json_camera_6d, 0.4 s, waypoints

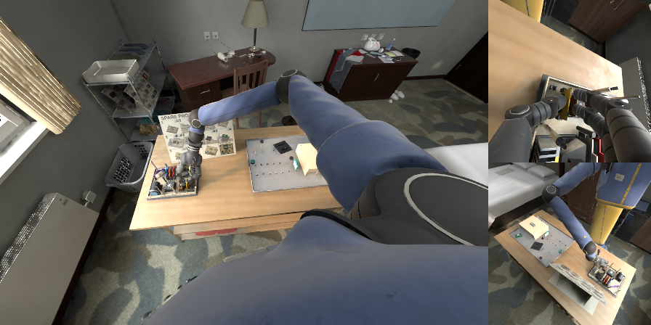R -315 103 900, -28 91 30, -88 -12 -46, 10, tips 0 -17 176, 15 15 177, -15 16 178. Base. Head -26 53. Camera 1649, 0 -60 -80
{"arm": {"position": [-0.315, 0.103, 0.900], "rotation": [0.385, 0.393, -0.835, -0.878, -0.123, -0.462], "gripper": 0.010, "thumb": [0.000, -0.017, 0.176], "index": [0.015, 0.015, 0.177], "middle": [-0.015, 0.016, 0.178]}, "base": [0.000, 0.000, 0.000], "head": [-0.446, 0.920]}

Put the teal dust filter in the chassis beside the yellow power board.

{"arm": {"position": [-0.315, 0.093, 0.888], "rotation": [0.385, 0.393, -0.835, -0.878, -0.123, -0.462], "gripper": 0.013, "thumb": [0.000, -0.018, 0.177], "index": [0.015, 0.016, 0.178], "middle": [-0.015, 0.016, 0.178]}, "base": [0.000, 0.000, 0.000], "head": [-0.445, 0.920]}
